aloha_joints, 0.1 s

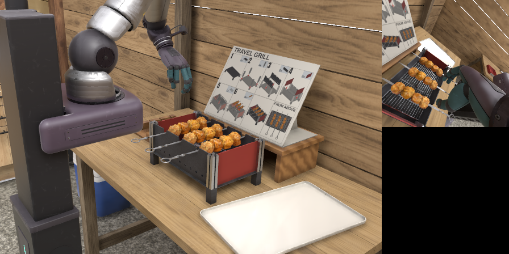R joints -5 44 45 102 126 -84 -17, 430 159 312, 3 1 -100, 2 -100 0, 50, tips 15 14 125, 24 79 125, 7 79 125, -10 40 66, -21 39 59. Torso joints 856. Base. Camera -339 -897 686, 57 73 -37, 79 -61 2
[-0.083, 0.766, 0.777, 1.788, 2.192, -1.472, -0.290, 0.52, 0.015, 0.014, 0.125, 0.024, 0.079, 0.125, 0.007, 0.079, 0.125, -0.010, 0.040, 0.066, -0.021, 0.039, 0.059, 0.856, 0.000, 0.000, 0.000]

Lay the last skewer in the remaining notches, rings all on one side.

done
